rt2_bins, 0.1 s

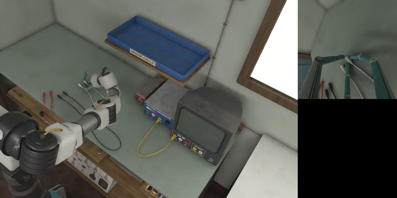R 673 274 18, 13 77 -63, -11 -62 -78, 21, tips 0 -17 200, 15 9 199, -15 8 199. Base. Camera -183 -690 1283, 58 34 -74, 57 -81 8

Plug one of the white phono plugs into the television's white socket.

0 128 128 126 128 128 128 224 128 128 128 128 128 128 128 128 128 128 128 128
